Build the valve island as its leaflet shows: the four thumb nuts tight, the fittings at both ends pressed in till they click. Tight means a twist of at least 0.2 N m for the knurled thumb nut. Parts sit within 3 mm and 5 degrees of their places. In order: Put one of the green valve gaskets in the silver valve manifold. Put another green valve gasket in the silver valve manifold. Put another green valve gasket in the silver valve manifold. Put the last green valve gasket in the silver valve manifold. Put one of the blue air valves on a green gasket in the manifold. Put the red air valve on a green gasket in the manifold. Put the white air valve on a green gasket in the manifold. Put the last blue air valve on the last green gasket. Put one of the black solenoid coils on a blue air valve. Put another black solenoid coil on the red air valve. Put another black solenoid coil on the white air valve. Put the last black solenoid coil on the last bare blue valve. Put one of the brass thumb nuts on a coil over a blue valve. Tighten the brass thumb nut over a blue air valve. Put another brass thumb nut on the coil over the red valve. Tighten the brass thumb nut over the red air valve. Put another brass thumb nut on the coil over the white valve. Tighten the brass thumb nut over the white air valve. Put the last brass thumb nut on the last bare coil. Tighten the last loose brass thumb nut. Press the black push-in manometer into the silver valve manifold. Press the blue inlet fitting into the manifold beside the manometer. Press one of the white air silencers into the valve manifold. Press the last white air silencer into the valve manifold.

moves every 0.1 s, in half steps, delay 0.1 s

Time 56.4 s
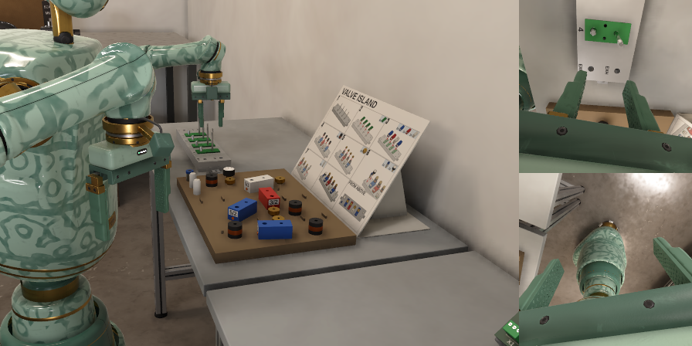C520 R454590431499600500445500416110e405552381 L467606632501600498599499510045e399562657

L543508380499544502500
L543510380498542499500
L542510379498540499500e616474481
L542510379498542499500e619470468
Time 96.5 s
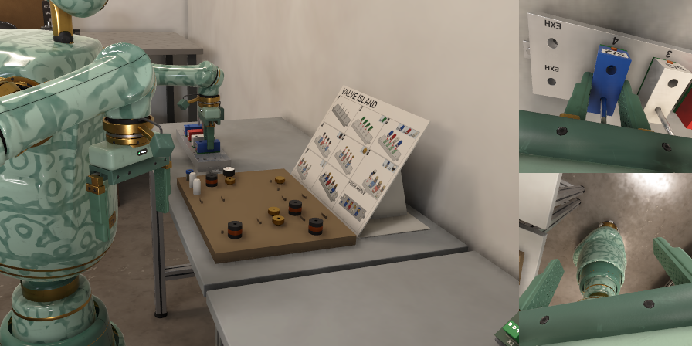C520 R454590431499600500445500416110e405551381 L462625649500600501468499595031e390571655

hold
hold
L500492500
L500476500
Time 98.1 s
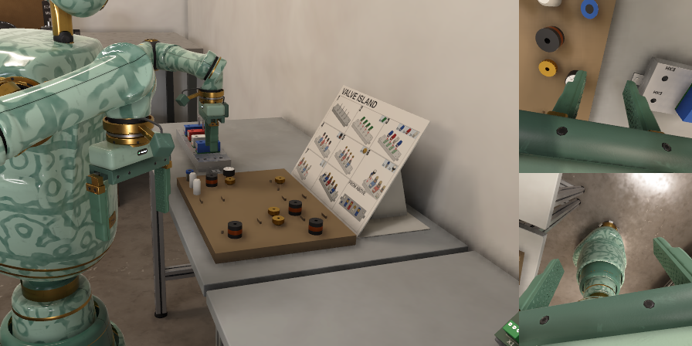C520 R454590431499600500445500416110e405551381 L469614597501600501468499595046e425556654

L510524406
L507514438
L502508465
hold
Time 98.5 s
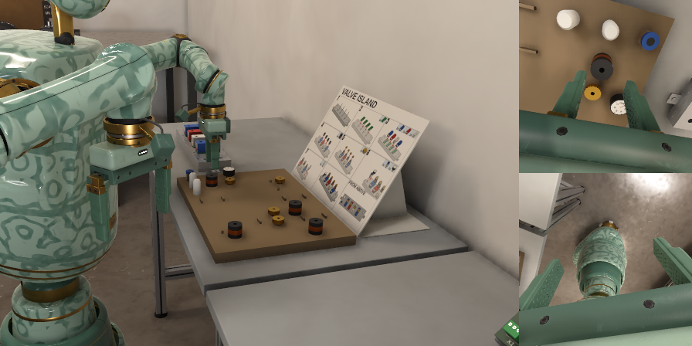C520 R454590431499600500445500416110e405552381 L471618583501600501468499595046e441552648

L499500497
hold
hold
L497510501
L497522501
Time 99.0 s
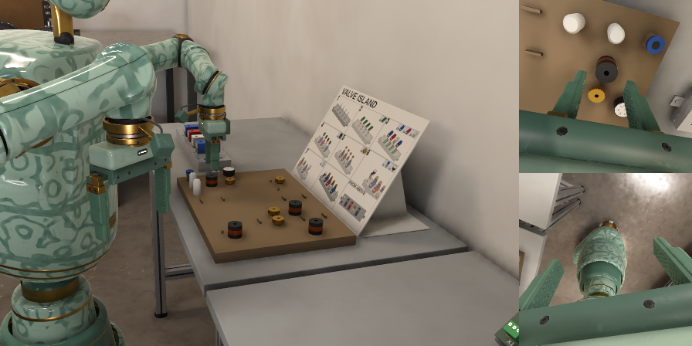C520 R454590431499600500445500416110e405552381 L471618582501600500468500595046e442553648

L497536501
L498542499
L498534499
L498522499
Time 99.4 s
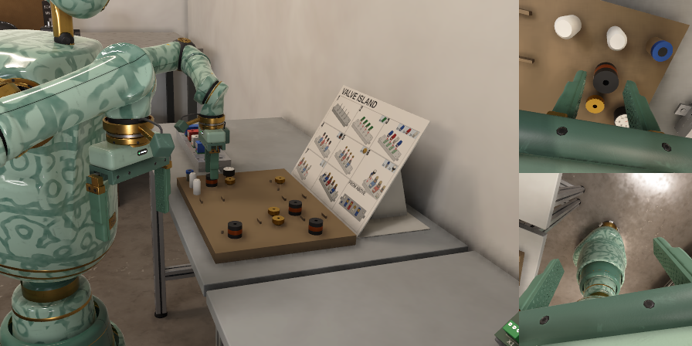C520 R454590431499600500445500416110e405552381 L471626582501600500468500595046e443556647

hold
L499502502
hold
L500500500500500500460
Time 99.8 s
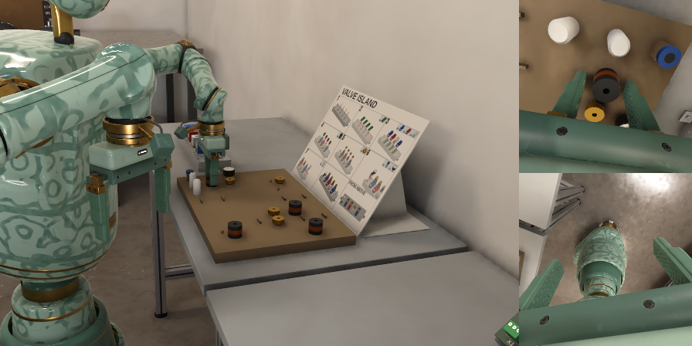C520 R454590431499600500445500416110e405552381 L471628582501600500468500595046e443557647

L500498500500500500460
L500498500500500500470
hold
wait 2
L498484499
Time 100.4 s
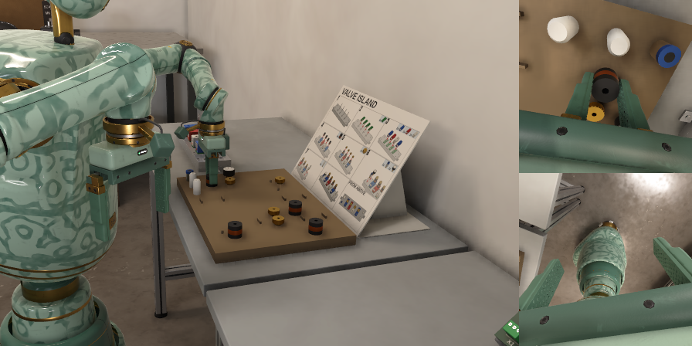C520 R454590431499600500445500416110e405552381 L471628582501600500468500595029e443557647

L499464502500498500500
L496440514499492502500
L492426533499480502500
L486436568500454500500
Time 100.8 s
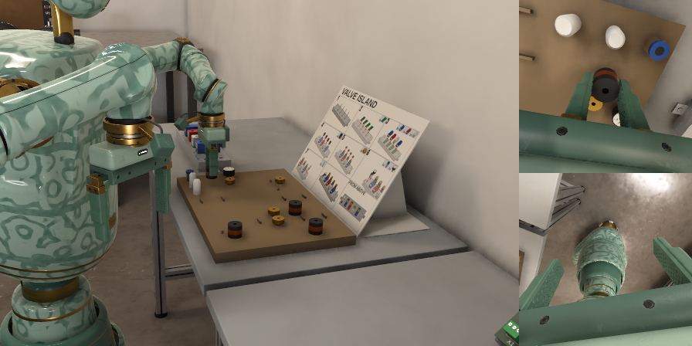C520 R454590431499600500445500416110e405552381 L470619584501600499463501593029e437553650

L481454602502430501500
L477464619502418501500
L477468622502416501500
L478472624502416501500
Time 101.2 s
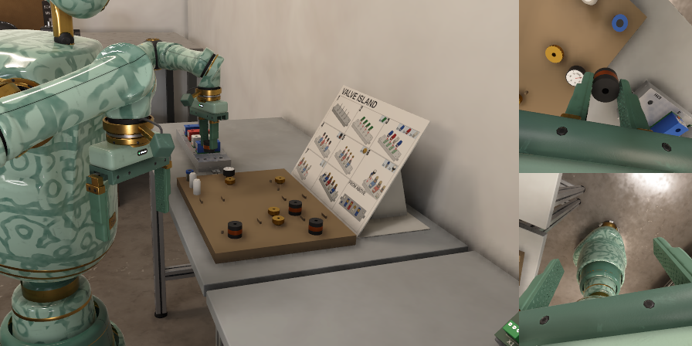C520 R454590431499600501445500416110e405552381 L466608606501600499422502562029e410560657

L477476626502418501500
L476482628502418501500e419526492
L476488628501416503500e436518491
L477494629501416503500e446512491
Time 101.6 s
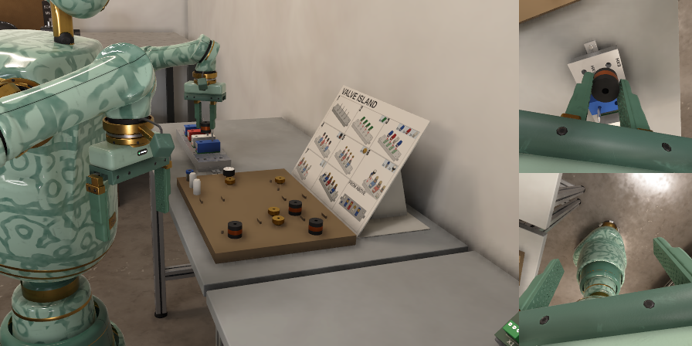C520 R454590431499600501445500416110e405551381 L461604634502600499400502504029e392566656

L477498629503416502500e459506492
L476498628503418502500e473500494
L475498629502418501500e485498497
L475500629503416499500e493494500
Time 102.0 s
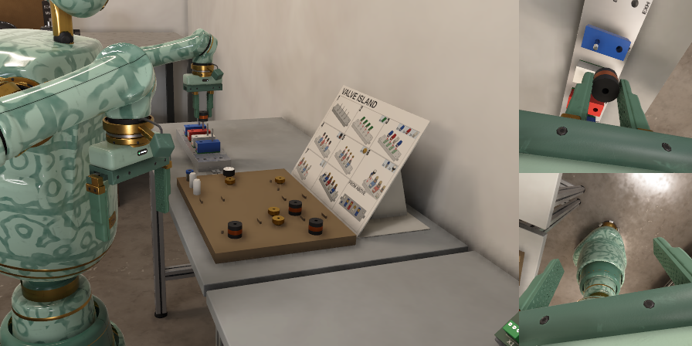C520 R454590431499600501445500416110e405551381 L455603661501600499417500445029e386566655

L476500628503418499500e506492502
L477500622502422501500e518490505
L480502607503432502500e524492507
L485510574504450501500
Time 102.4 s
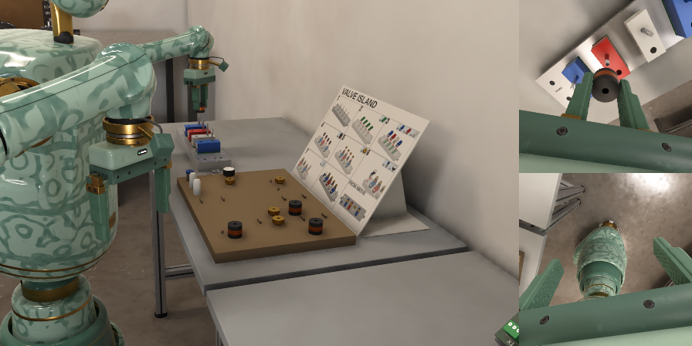C520 R454590431499600500445500416110e405551381 L450603688501600498462499408029e389565656

L491516539503470499500
L496512517503486499500
hold
hold
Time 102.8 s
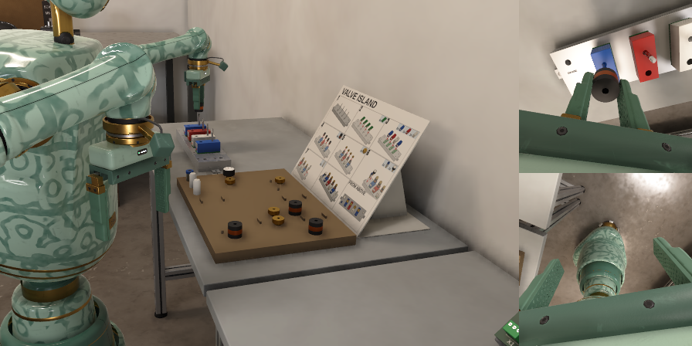C520 R454590431499600500445500416110e405551381 L449606696501600500481500402029e390565656

hold
L498504499499500502500
L498508499501500503500
L500512500
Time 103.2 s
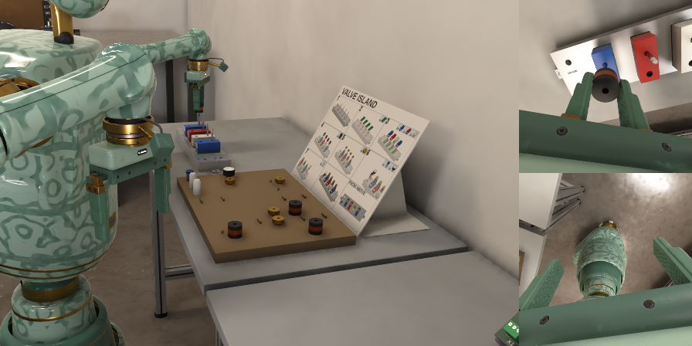C520 R454590431499600500445500416110e405551381 L449607696500600500481500402029e390565656

L500512500
hold
hold
hold
L500510500
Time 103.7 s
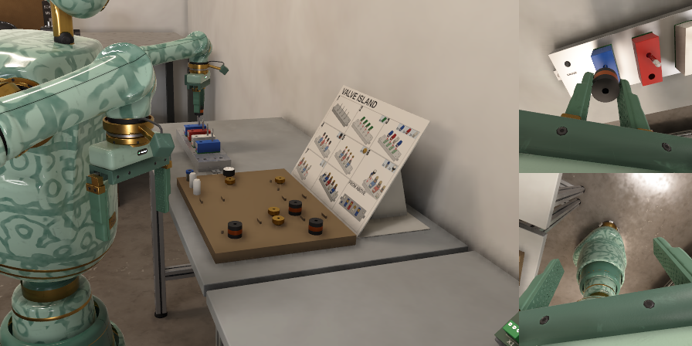C520 R454590431499600500445500416110e405551381 L449609696500600500481500402029e390565656

L500522500
L500532500
L498536499
L498530499
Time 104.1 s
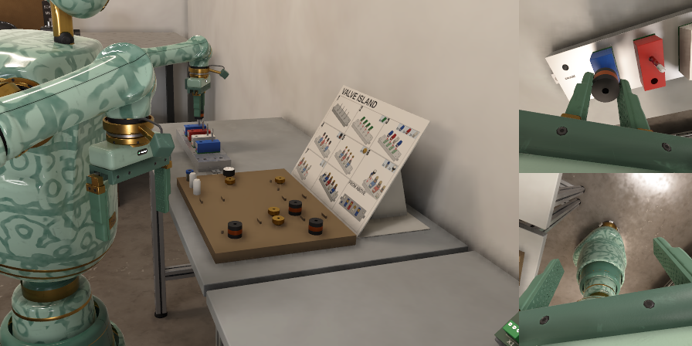C520 R454590431499600500445500416110e405551381 L449614696500600500481500402029e389566655

L499518502e501512498
L499508502
L498502499
hold
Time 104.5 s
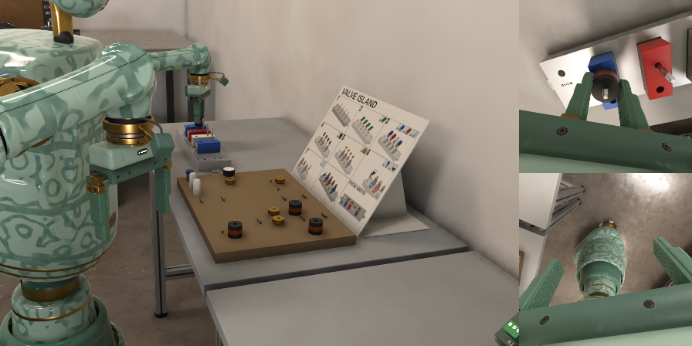C520 R454590431499600500445500416110e405551381 L449618696500600500481500402029e389568655

hold
L500500500500500500512
hold
hold
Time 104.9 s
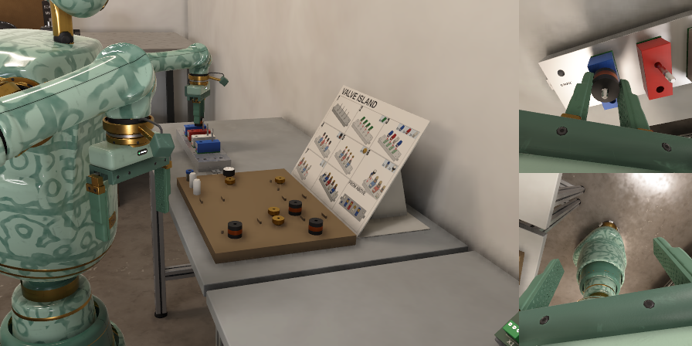C520 R454590431499600500445500416110e405551381 L449618696500600500481500402041e389568655

hold
L500496500
L500484500
L499468497
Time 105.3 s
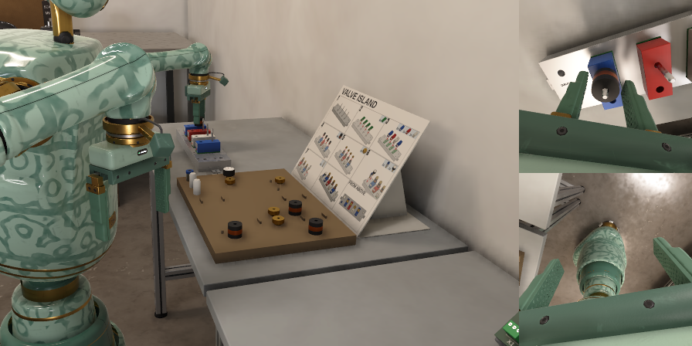C520 R454590431499600500445500416110e405551381 L449617696500600500481500402041e389567655

L505450484500504500500
L515440467500508500503
L531458434500516500500
L546484405499524502500e505496503
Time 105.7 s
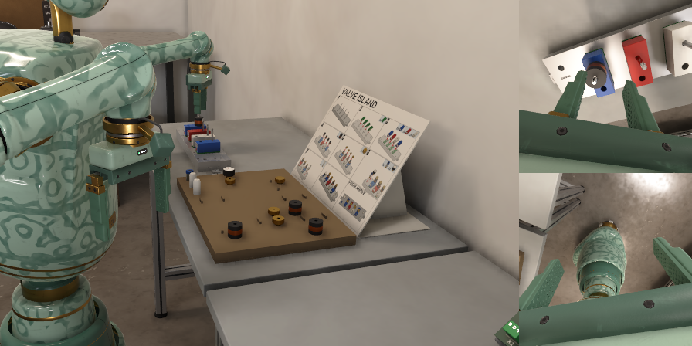C520 R454590431499600500445500416110e405551381 L453606688500600501474501403044e389564656

L551498390497528501500e515500503
L554500385497528501500e523494505
L555500383497528501500e534488506
L554500382498528499500e543488507
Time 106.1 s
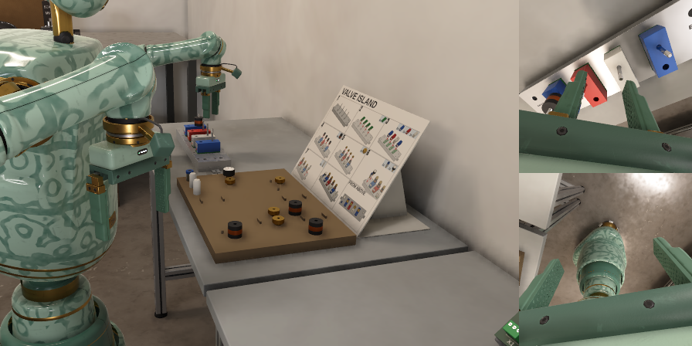C520 R454590431499600500445500416110e405551381 L465606664500600501454501411044e394563656

L554500382498528499500e553488506
L554502385497528501500
L555504383497528501500
L554504382498528499500
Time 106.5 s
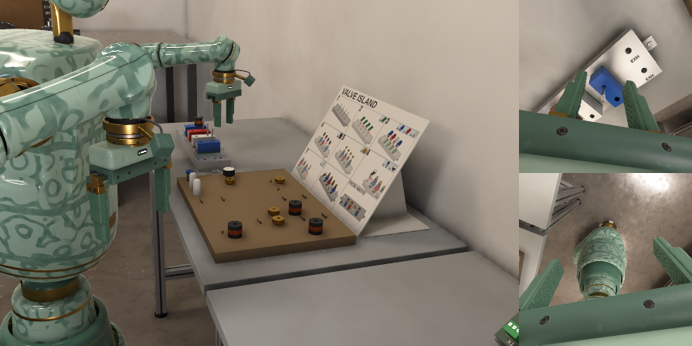C520 R454590431499600500445500416110e405551381 L477606638500600501437500422044e408559657

L554506382498528499500
L554510385498528499500
L554512385497528501500
L553512384497528501500e602480465
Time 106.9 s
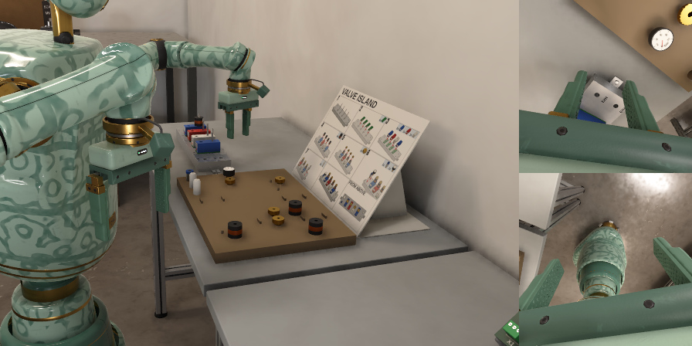C520 R454590431499600500445500416110e405551381 L489608613500600501422500437044e429556653

L554514382498528499500e606482452
L554514385499526497500e601486445
L554516385498526499500
L554514385497528498500
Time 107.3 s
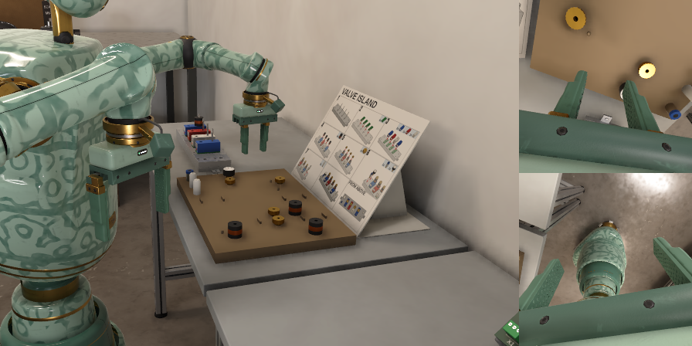C520 R454590431499600500445500416110e405551381 L501612588499600501411500455044e452553641

L553514384497528498500
L554514382498528499500
L555514383499528497500
L554514385499528497500
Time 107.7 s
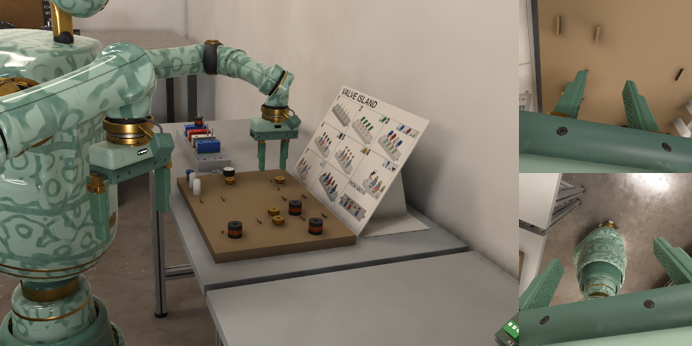C520 R454590431499600500445500416110e405551381 L513615563499600500403499474044e471554621

L550512392499526497500
L544512404497524498500
L532508430497518498500
L519506457499510497500
